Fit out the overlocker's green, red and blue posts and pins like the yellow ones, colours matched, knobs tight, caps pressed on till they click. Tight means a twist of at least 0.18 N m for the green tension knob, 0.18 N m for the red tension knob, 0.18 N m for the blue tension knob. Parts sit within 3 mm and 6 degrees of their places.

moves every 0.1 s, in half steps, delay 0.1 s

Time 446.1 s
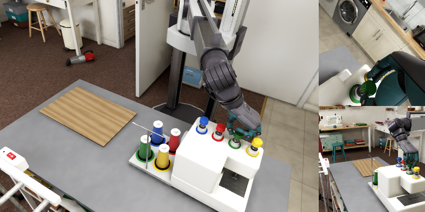C541 R572632372500600500597500475032t515524622i524572623m506572622r491531578l482532570e545583400

Rt500499500i500497500m500496500
Rt500499500i500497501m500496501
Ri500497501m500496501
Ri500495500m500495500
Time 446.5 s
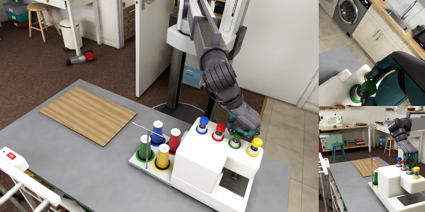C541 R572632372500600500597500475028t515524622i524568623m507566623r491531578l482532570e545583400

Ri500493499m500494500
Ri500492499m500499500
Rt500502500i500498500m500498499
Rt501507498i499498499m499496498
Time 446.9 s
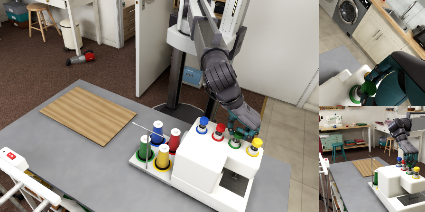C541 R572632372500600500597500475025t515524622i525563623m507564624r491531578l482532570e546583400

Rt501512497i499496499m499493497r500499496l501500497
Rt501510498i499495499l501499496
Rm500494498r500499496l502499496
R498498500500514500500r500499496l501499496
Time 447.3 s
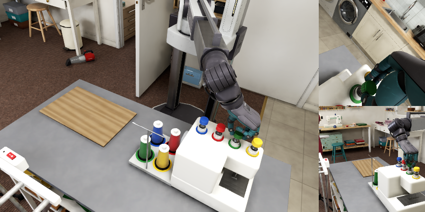C541 R572632372500600500597500475023t515526622i524563623m506564623r492531575l483531566e545583400

R498498498500538500500r500499496l501499496
R498498498500566498500r500499496l501499496
R498500498500590498500r500499496l501500497
R498500498500604500500t501509497i499494499r500499496l501500497
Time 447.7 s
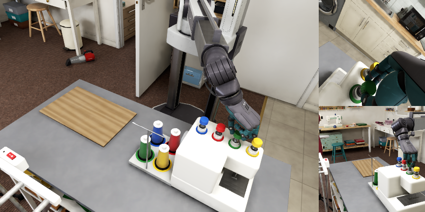C541 R572633372500600501577500436023t514526622i524563623m506563623r492529571l484530561e549583411

R498498498500608500500t502511497m500494498r500499496
R498498498498610500500t502512497i498493499m500493498r500499496l500500498
R496498499498610500500r500500496
R496498501498608500500t503513496l500501499
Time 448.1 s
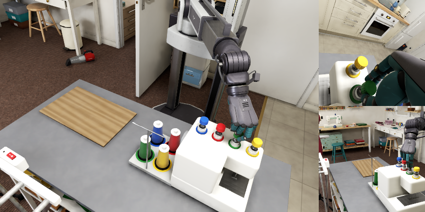C541 R572633371501600501519501402022t514526622i524562623m507563623r492528567l484530558e559583422

R496498501500608500500m499493497r500500497l500501499
R496500501500608500500r500500497
R496500499500608502500
R496498501502610502500
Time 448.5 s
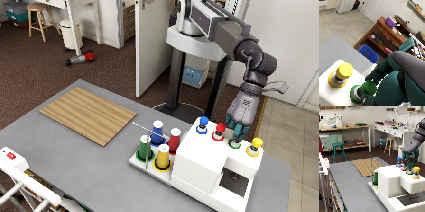C541 R571633371501600500444500417022t514526622i523562623m506563623r492528565l483531556e576583422

R496498501502610502500
R496500501502610502500
R496500501502610500500
R498498500502600500500
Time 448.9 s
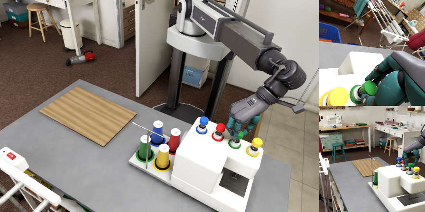C541 R571633372501600498400501492022t514525622i523562623m506562623r492528564l483531556e592583403

R498498500504582499500
R498498500504556499500
R498498500504528499500
hold
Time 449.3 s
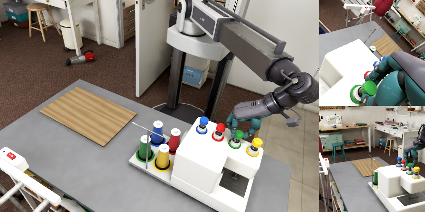C541 R571632372500600499406500534022t514525622i523562623m506562623r492528564l483531556e592583391

Rt502511497i500495499m500495498
Rt502509498i500496499m500496499
Rt501505499i500498499m500498499r500500499
R498500498500498500500t500501500i499500500m500499500r500500501
R498500498500484500500t500499500i499500500m500501500r499500500
R498500498500460500500i499501500r500500499
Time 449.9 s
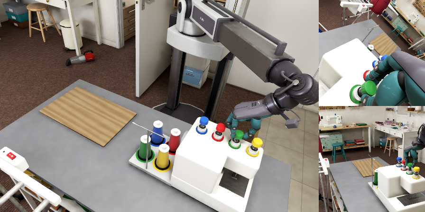C541 R571632372500600500406500533024t514524622i524563623m506563623r492528565l483531556e592583392

R498500498498432500500t500499500i500501500m500501500r500500499
R500500498498410500500t500499500i500501500m500501500
R500498500500396500500t500496500i500505500m500505499r500500501
R500498500500392500500t501495500i500509500m500508500r500501505l500500502
